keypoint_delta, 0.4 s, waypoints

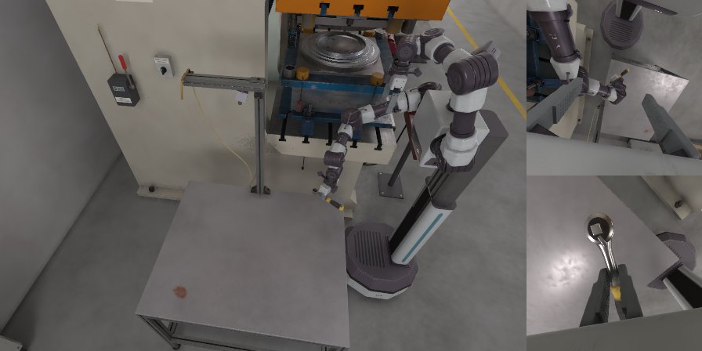R 337 1302 976, -7 100 -1, 69 6 72, 15. L 512 706 1024, 0 100 0, -14 0 -99, 104. Camera 2118, 0 75 66, 100 0 0

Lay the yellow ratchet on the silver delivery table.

R495555467507501511488500487 L500500499500500501500500501
